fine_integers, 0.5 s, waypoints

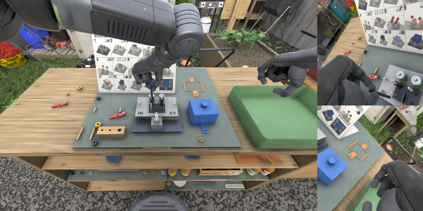R 369 -328 247, 0 -1 -100, 97 26 0, 16, tips 18 25 106, 17 68 108, 6 43 74, -10 40 66, -22 39 59. L 422 22 211, -1 1 -100, -59 -81 0, 0, tips 15 -38 124, 16 -54 125, 7 -45 63, -10 -43 56, -22 -42 51. Base. Head 0 45. Camera 71 -4 495, 68 0 -73, 0 -100 0
36880,-32779,24657,19121,24905,-89,1553,1771,2525,10630,1711,6817,10799,609,4339,7411,-978,4029,6609,-2159,3897,5912,42215,2247,21141,-29824,9788,129,0,1550,-3785,12354,1632,-5407,12500,662,-4517,6291,-1000,-4296,5594,-2204,-4152,5082,0,0,0,5,7866

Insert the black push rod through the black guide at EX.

36904,-32813,24693,19081,25011,-77,1616,1762,2511,10662,1756,6840,10839,608,4346,7428,-981,3943,6554,-2124,3894,5852,43417,-1552,17141,-29569,10681,21,58,1625,-4411,12169,1743,-4651,12255,658,-4505,6326,-1015,-4275,5615,-2139,-4151,5167,-53,7,-6,12,7867
